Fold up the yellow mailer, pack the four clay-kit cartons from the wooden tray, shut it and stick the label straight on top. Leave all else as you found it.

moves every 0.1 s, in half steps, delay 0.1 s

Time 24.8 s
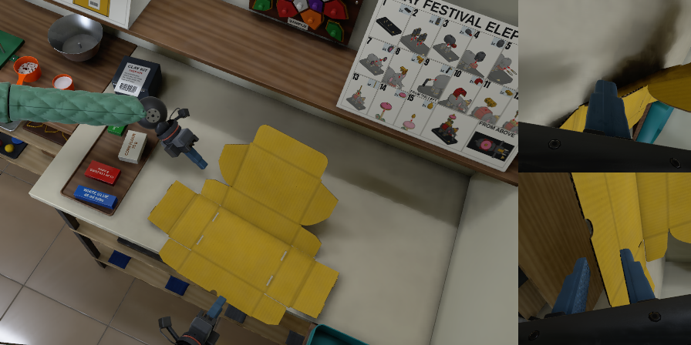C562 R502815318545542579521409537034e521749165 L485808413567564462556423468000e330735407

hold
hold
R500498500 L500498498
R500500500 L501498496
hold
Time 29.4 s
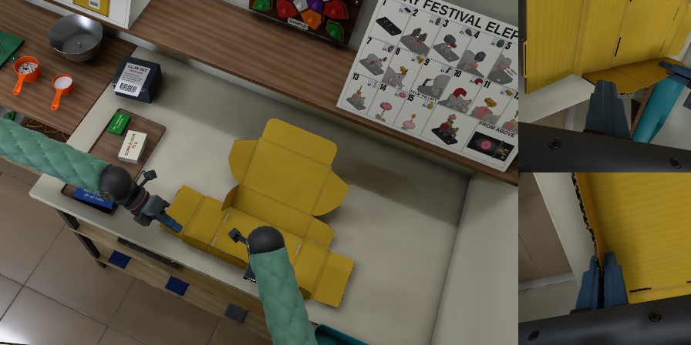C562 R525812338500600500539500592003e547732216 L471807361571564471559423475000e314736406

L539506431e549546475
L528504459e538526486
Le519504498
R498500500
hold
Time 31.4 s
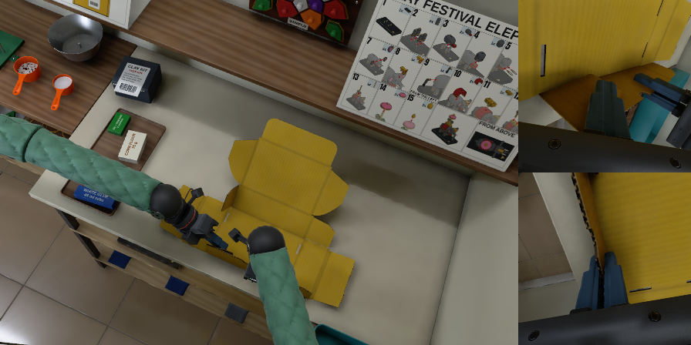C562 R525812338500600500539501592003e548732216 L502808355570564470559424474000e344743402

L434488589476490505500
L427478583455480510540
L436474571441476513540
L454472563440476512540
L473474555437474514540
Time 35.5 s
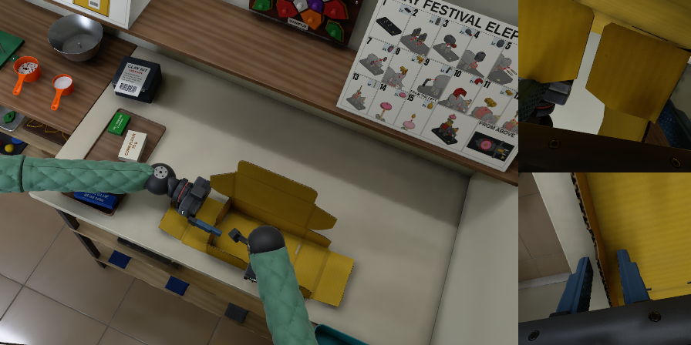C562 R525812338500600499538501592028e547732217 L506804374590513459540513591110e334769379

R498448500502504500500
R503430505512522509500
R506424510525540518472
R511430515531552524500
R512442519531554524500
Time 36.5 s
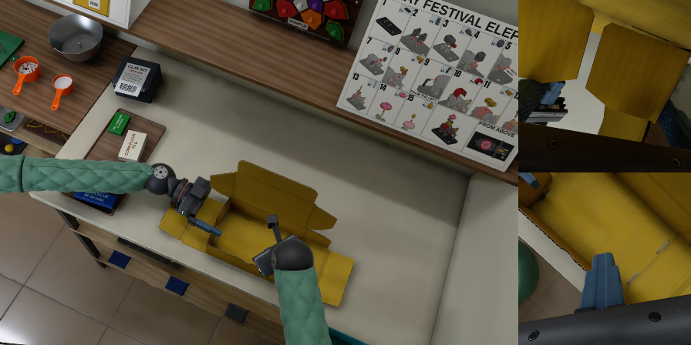C562 R531789346485589543589493545000e546730196 L506804374590514459540513591110e334769379

R518478535533556524500
R521478544532554522500
R524478555532554522500
R529482570532552522500
R534486582528548519500
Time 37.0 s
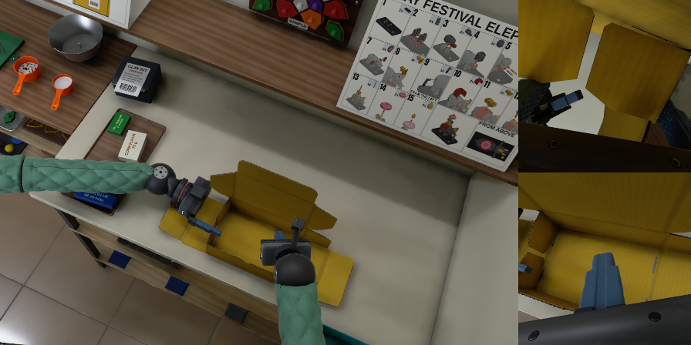C562 R537783358496571571600508498000e539742194 L506804374590514459540513591110e334769379

R537494595520532513500
R539504597e489536600
R538522593
R531538577
R525550559
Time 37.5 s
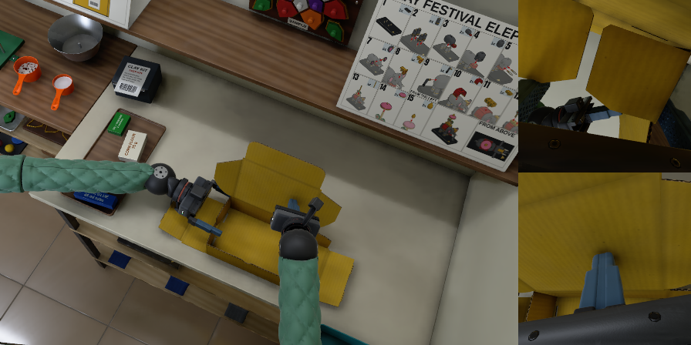C562 R547786381504562578597517481000e534752214 L506804374590514459539513591110e334769379

R519554543
R509534523
R500508502
R487468460498498500500
R478442421497496503500
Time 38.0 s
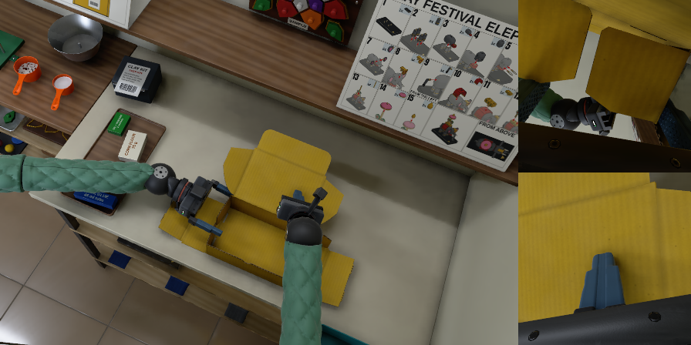C562 R550794388505562578597517481000e533753217 L506804374590514459539513591110e334769379

R489444397493492513500
R509470393491486522500
R539502396484480531500e519464447
R555528406480474541500e505488479
R570546422476472550500e504500519
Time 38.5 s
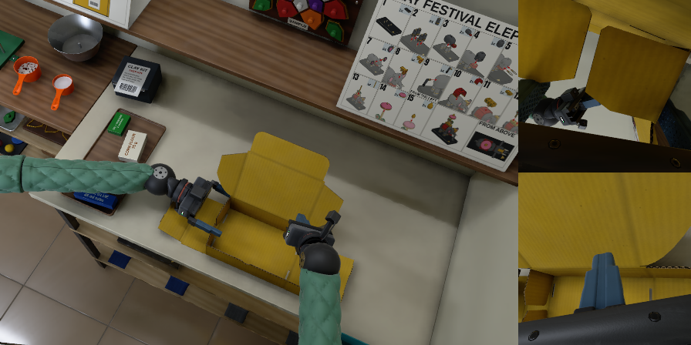C562 R553787363485568572594532489000e539743199 L506804373590514459539512591110e333769379

R580548439475474554500
R578548467475478552500
R575546487474482551500
R558542516477486544500
R542538539481488537500
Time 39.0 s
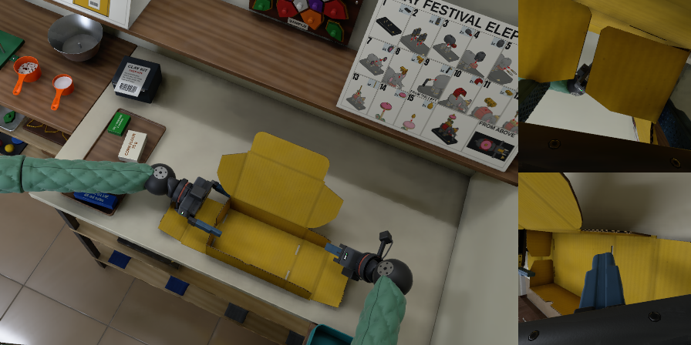C562 R572799352446566552575566494000e540744214 L506804373590514459539513591110e333769379

R510534562485490527500
R473526578490494518500
R458518564494496509500
R471506534
hold
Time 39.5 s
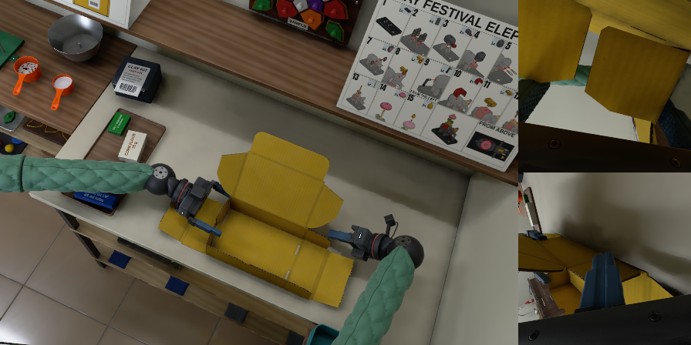C562 R573808368428556540558581491000e536744249 L506804373590513459540513591110e333769379

hold
hold
hold
hold
R494494499
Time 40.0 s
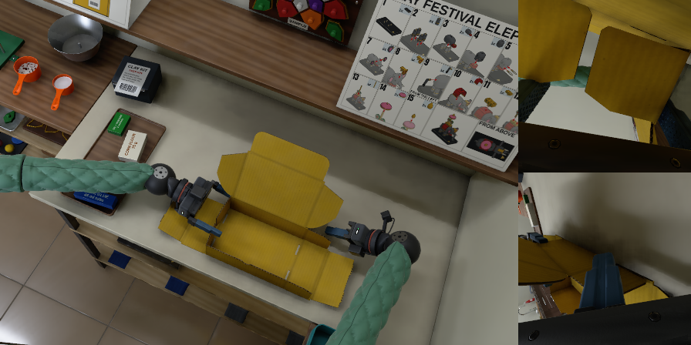C562 R573809368428557540558581491000e536744249 L506804373590514459540513591110e333769379

hold
R496496499
hold
hold
R480496473509500496500e498512467 L495506497507500497494
R461496446518500492500e499528409 L493506494
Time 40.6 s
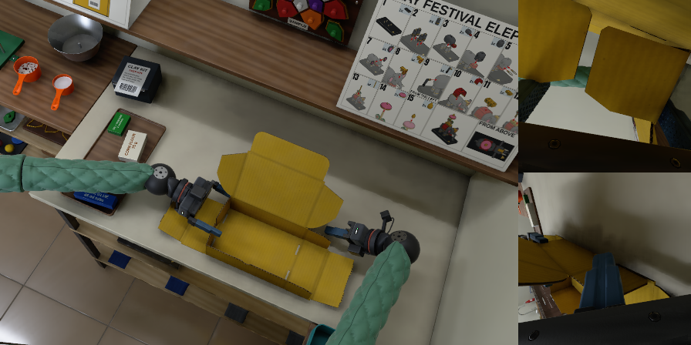C562 R572808368428557541558581491000e536745245 L506804373590514459540513591110e333769379

R450498433527500488500e492536385
R444494448532500487500 L496506491
R433496470531500489500
R430498494527500490500
R430500516
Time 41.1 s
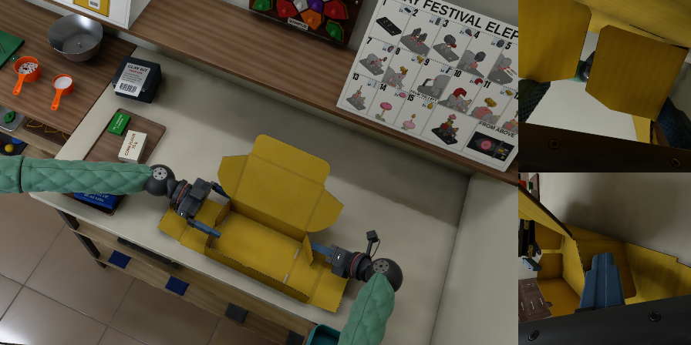C562 R560808356433553553566575508000e534752220 L505804372590514459540512591110e333769379

R439498533 L497508503
R448498547502498500500
R461500552
R477498538
R494496509 L498508500504500499500
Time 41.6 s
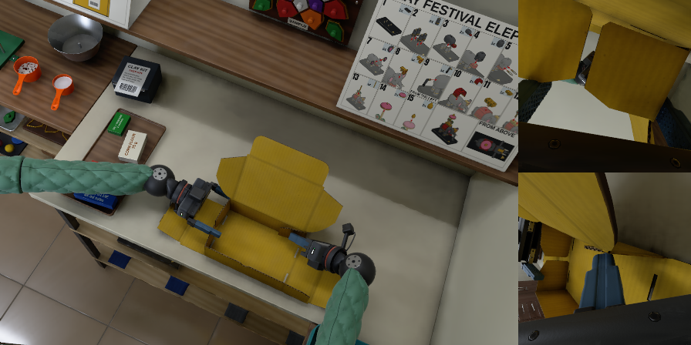C562 R546808365435551556568572514000e529758222 L505804373590514459539512591107e333769379

R517496463e508492483
R541494423496502501500e516480457
R568492395478502505500e533460456
R576490388458502511500e543446475 L499506498
R571488383450502513500e544442478
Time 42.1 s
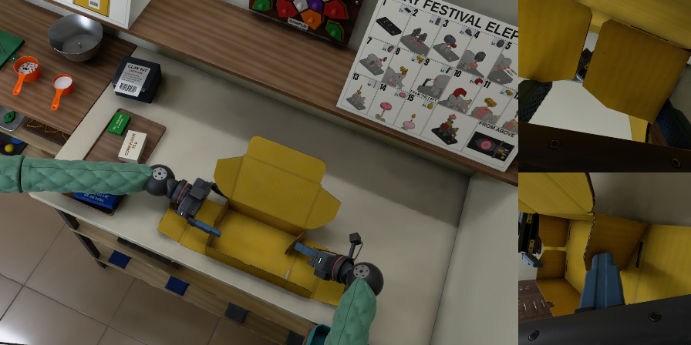C562 R553808353434553553567574509000e532753213 L505804373590514459539513591105e333769379

R549490378450502511500
R514494380457500508500
R476500394468500507500
R438504424481500504500
R419506460489500502500
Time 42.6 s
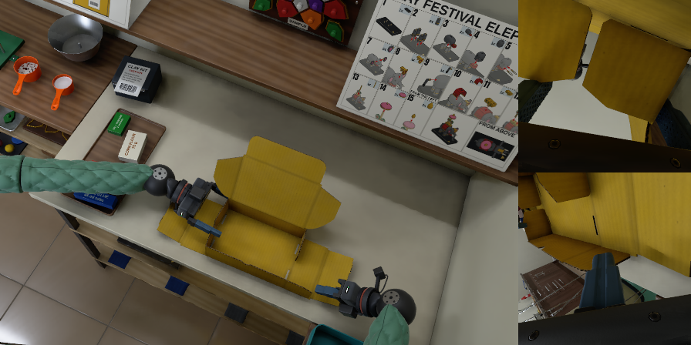C562 R561807322430564531560577477000e540740195 L505804373590514459540513591105e333769379

R441504513
R488498553e500518562
R503498573e503520583
R497498573
R475498562
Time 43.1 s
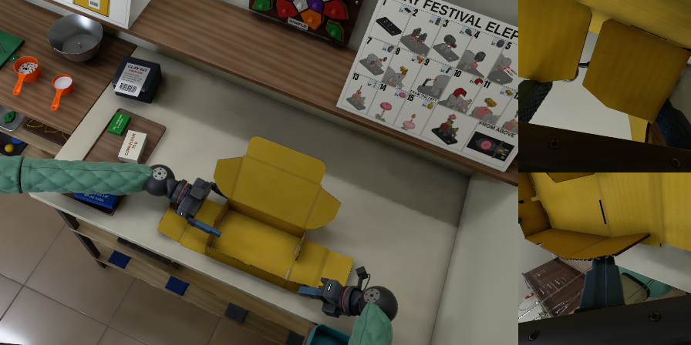C562 R553808328429565529560576475000e539742200 L505804373590514459540512591106e333769379

R457496553
R442496536
R433494521
R425498505
R434498493
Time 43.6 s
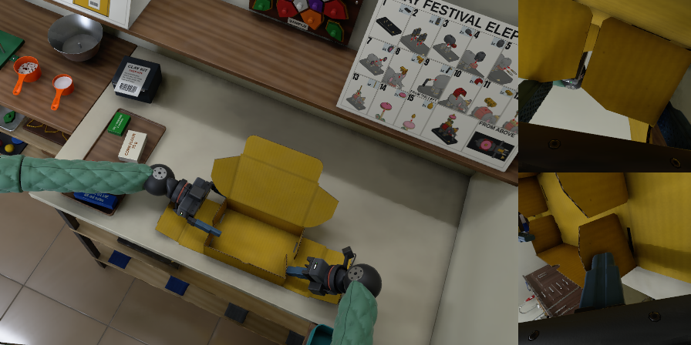C562 R541808339430565529560576475000e537747206 L505804373590514459540513591105e333769379

R459496490
R491498496
R539496509
R582496517e512494562
R619492509e518484570
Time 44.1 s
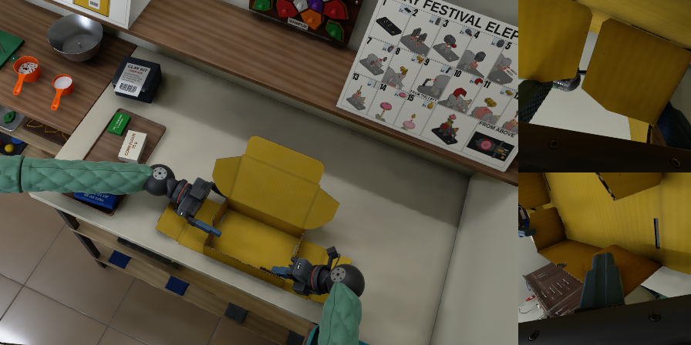C562 R539808339430565529560576475000e537747208 L505804373590514459540512591105e333769379

R633492492500500500500e520480564
R641494478e520478564
R634500472e516478570
R623512467e513480577
R602528468e507486584
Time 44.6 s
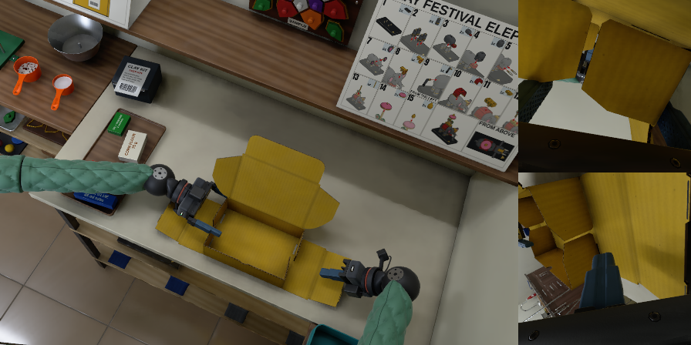C562 R574808336429564529559577475000e542741221 L505804373590514459540513591105e333769379

R574546474e499496584
R543552481
R514536491
R503514495
hold
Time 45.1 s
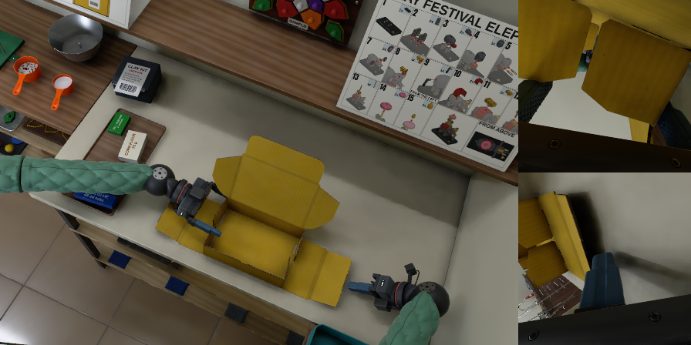C562 R588818332429564529559577475000e541741231 L505804373590514459540513591105e333769379

hold
R469498511 L497506495505500497496
R444498520500498500500
R444486520501498504500
R462468514504500507500
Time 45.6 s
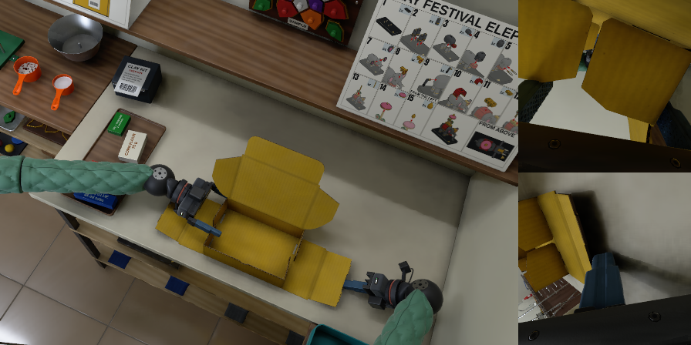C562 R582819334429564528560577476000e540743228 L505804373590513459540513591103e333770379

R469456511506500510500
R467452511505500512522
R468454513505500512500
R469460511508500510540e499502506
R468470513510500509538
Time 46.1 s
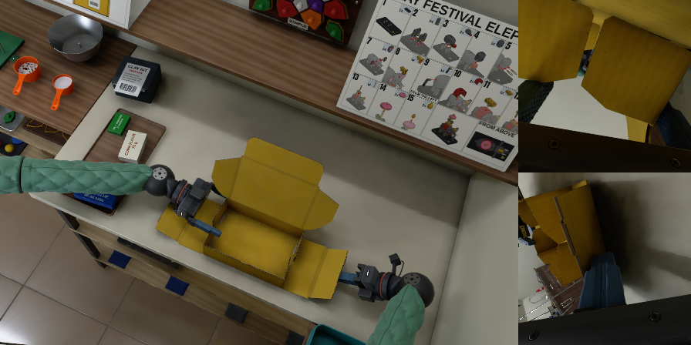C562 R575809337424557531553582479009e540744224 L505804373590513459540513591103e333770379

R466478513513500507535
R459486517514500503500
R451490517512500501500
R444492520507500497500
R437490522504500493495
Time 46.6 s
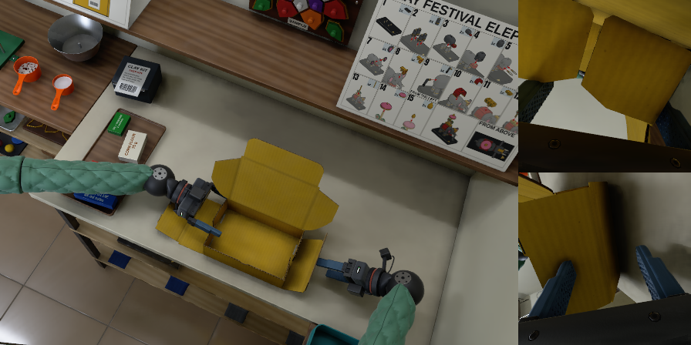C562 R565804341422550537549586488066e538747218 L505804372590513458540513591103e333770379

R437488524498502483500
R442490521496502474500e506492483
R462492514496502481500
R485496505498500491500
hold
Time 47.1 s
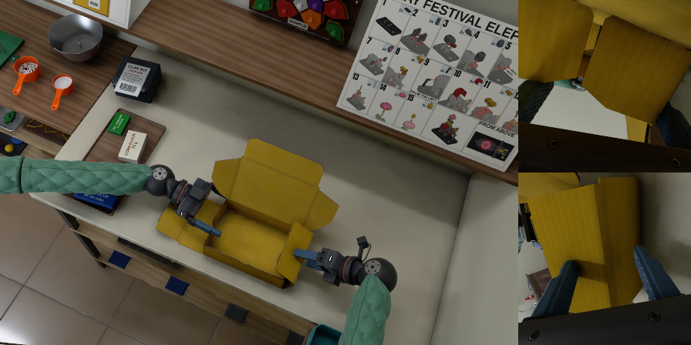C562 R552802346430560537560579486061e538746213 L505804372590513458540513591103e333770379

hold
hold
hold
R480502508490504473496
R463502516482508446500
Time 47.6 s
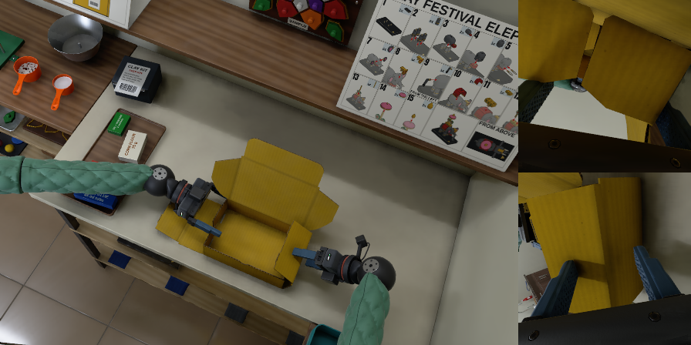C562 R551803347433565536564575484061e539745212 L505804372590513458540513591103e333770379

R459504519478512429500
R467510519479512423503
R479520520485514425500
R490526518494514431494
R501528513502514441500
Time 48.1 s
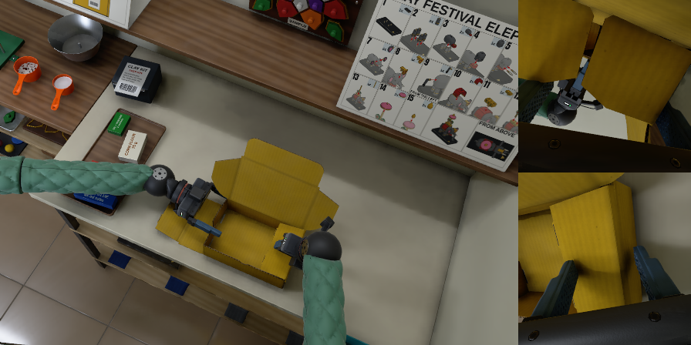C562 R545806352489595529592520467061e543739210 L505804372590513459540513591103e333770379

R507528512506512450486
R512526511512508468500 L497508497506500499500
R510526511516502483488
R511524507516500492500
R504524507514500495490
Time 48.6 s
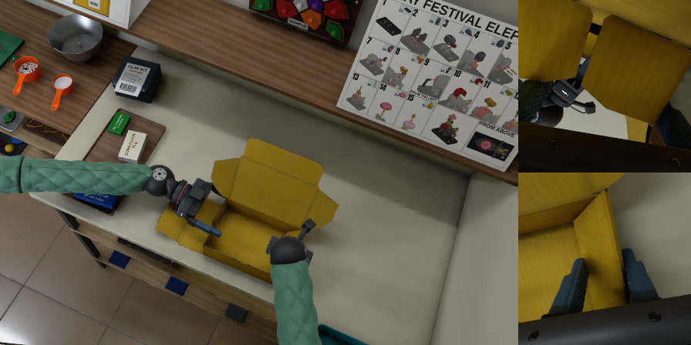C562 R548812354516591539593499462037e541742208 L505804372590514459539512591103e333769379

R508518502511500498483
R508518502506500499490
R508516500504502499490
R511514498500502498490
R509510498500500500490
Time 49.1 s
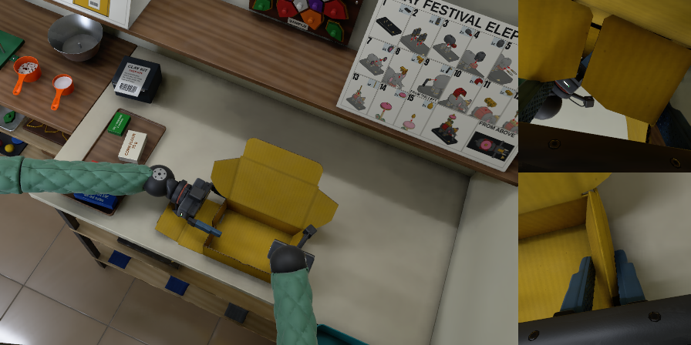C562 R550814354518588544593500462020e540743206 L505804372590513459539512591103e333769379

R504508499500500500490
R504506501500500500491
R502506500498500500492
R502504500498502500492
R502504500500502500492
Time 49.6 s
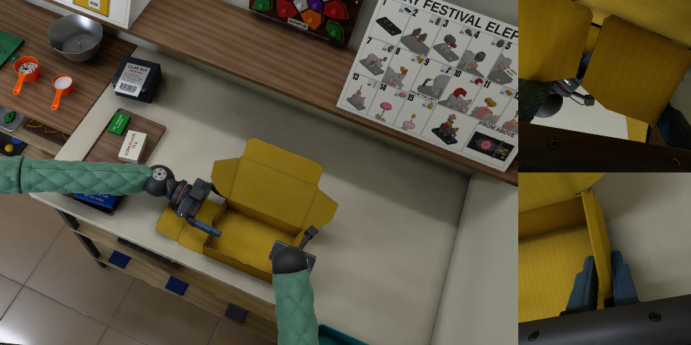C562 R550815354517588543593500462014e540743206 L505804372590513459539512591103e333769379

hold
R500504500500500498500
hold
hold
hold
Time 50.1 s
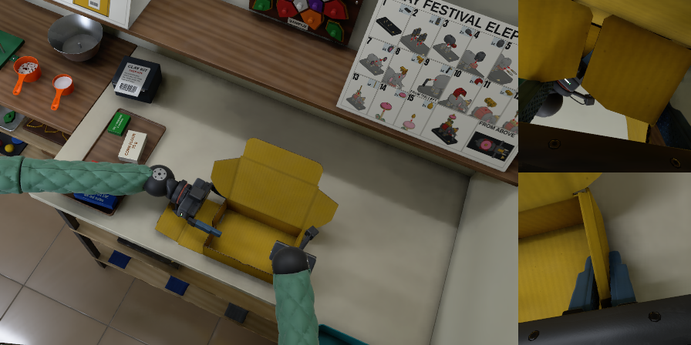C562 R551815354518588544593500462012e540743206 L505804372590513459539512591103e333769379

hold
R498502501
hold
hold
hold
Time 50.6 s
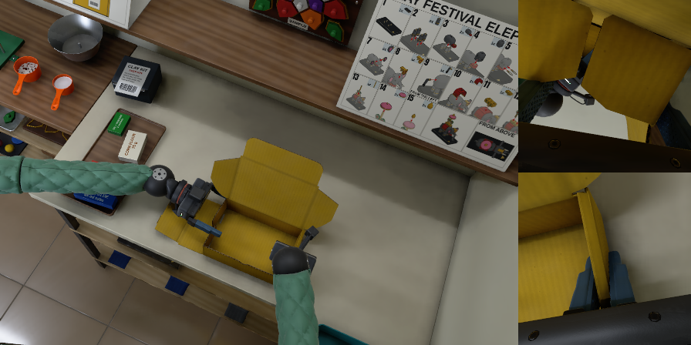C562 R551815354518588544593500462011e540743206 L505804372590514459539512591103e333769379

hold
hold
R498498501496500501500
R496494501493500503500
R496492501491500502500
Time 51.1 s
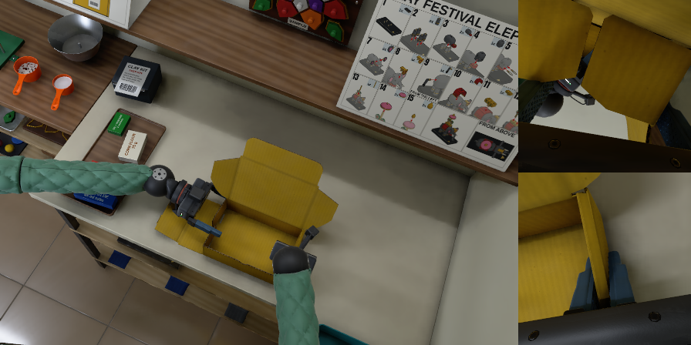C562 R551815354517589543593500462010e540743206 L505804372590514459539512591103e333769379

R496494499493500503500
hold
R496496499498500501495
hold
hold
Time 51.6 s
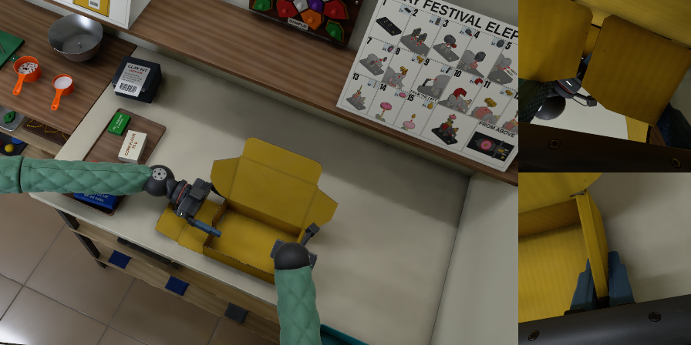C562 R551815354517590540593499462009e540742207 L505804372590513459539512591103e333769379

R496496501
hold
hold
hold
R499506504513500497507
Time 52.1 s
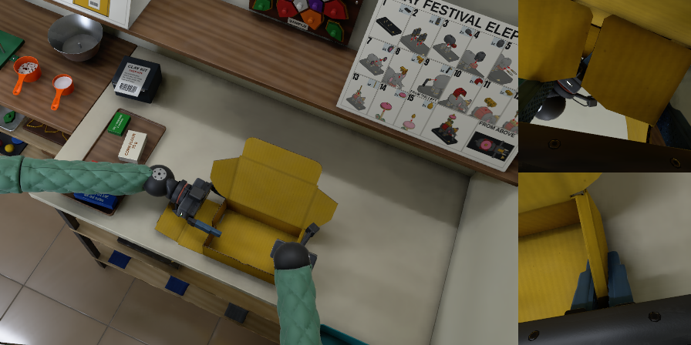C562 R551815354517590539593499463009e540742207 L505804372590514459539512591103e333769379

R499514506527500492500
R499518504527500490500
R498522500516498493507
R498528500507500497500
R498532500
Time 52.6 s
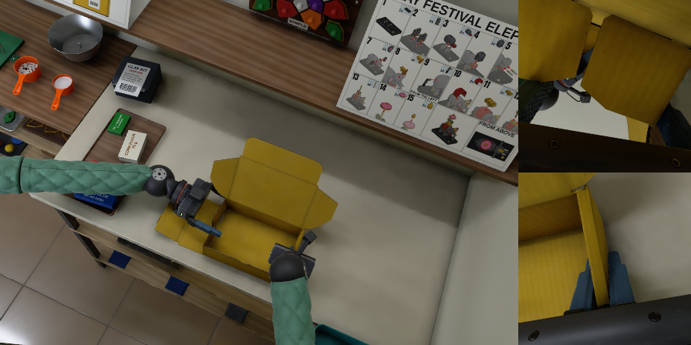C562 R551816355521583551593500463010e538745203 L505804372590514459539512591103e333769379

R498532500
R498532500507500497510
R498532500507500497500
hold
hold
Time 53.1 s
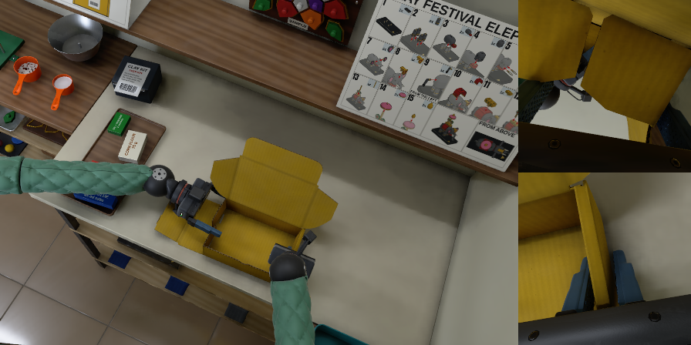C562 R551817354520584550593500463020e538745203 L505804372590513459539512591103e334769379

hold
R500528500509500496497
hold
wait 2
R500528500510502494497
hold
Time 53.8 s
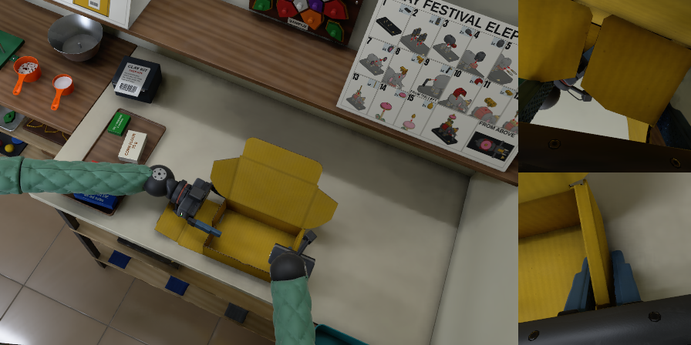C562 R551817354519584550593500463015e538745204 L505804372590513459539512591103e334770379

hold
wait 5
R500516500
R500506500e495506497
R500504502509500496497e495506497
hold
